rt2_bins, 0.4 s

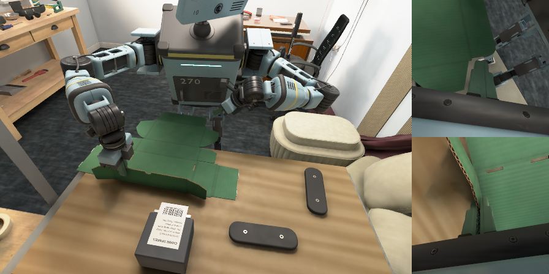R 610 -233 76, 0 0 -100, -98 18 0, 2. L 300 71 106, -35 -58 -73, -85 53 -1, 0. Base. Camera 1054 25 627, -75 1 -66, -2 100 3

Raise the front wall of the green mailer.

0 125 129 145 133 126 127 173 127 130 104 128 128 128 255 128 128 128
